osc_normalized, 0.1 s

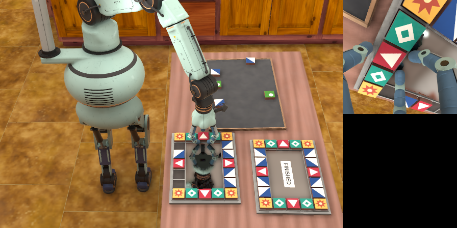R -425 -412 789, -2 0 -100, -100 -1 2, 50, tips 0 -53 147, 20 12 147, -20 12 146. Base. Camera -1670 -380 2104, 72 5 -69, 3 -100 -4

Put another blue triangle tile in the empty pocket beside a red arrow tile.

[0.000, 0.000, 0.038, 0.000, 0.000, 0.000, 0.30, 0.000, 0.000, 0.000, 0.000, 0.000, 0.000, 0.000, 0.000, 0.000, 0.000, 0.000, 0.000]
